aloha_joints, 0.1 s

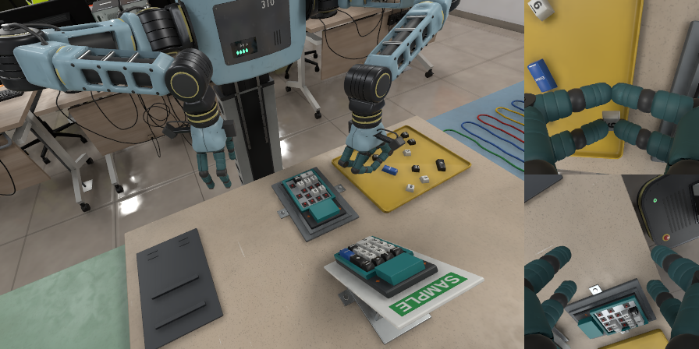R joints 117 63 -117 130 -82 81 88, 369 -215 134, 0 0 -100, -90 43 0, 70, tips 19 -43 131, 19 43 131, -19 43 131, -19 -43 131. L joints 95 35 -110 107 -101 71 -8, 469 109 48, 17 2 -99, 13 -99 0, 0, tips 19 7 108, 19 -7 108, -19 -10 109, -19 10 109. Torso joints 699. Base. Camera 817 -248 543, -67 18 -72, 39 91 -13
[1.657, 0.604, -1.918, 1.864, -1.768, 1.239, -0.136, 0.00, 0.019, 0.007, 0.108, 0.019, -0.007, 0.108, -0.019, -0.010, 0.109, -0.019, 0.010, 0.109, 2.046, 1.108, -2.043, 2.269, -1.438, 1.408, 1.544, 0.63, 0.019, -0.043, 0.131, 0.019, 0.043, 0.131, -0.019, 0.043, 0.131, -0.019, -0.043, 0.131, 0.699, 0.000, 0.000, 0.000]

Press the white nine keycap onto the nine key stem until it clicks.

[1.629, 0.465, -1.884, 1.775, -1.753, 1.321, 0.255, 0.00, 0.019, 0.006, 0.107, 0.019, -0.006, 0.108, -0.019, -0.007, 0.107, -0.019, 0.007, 0.107, 2.046, 1.109, -2.043, 2.269, -1.438, 1.408, 1.543, 0.63, 0.019, -0.044, 0.131, 0.019, 0.043, 0.131, -0.019, 0.043, 0.131, -0.019, -0.043, 0.131, 0.699, 0.000, 0.000, 0.000]
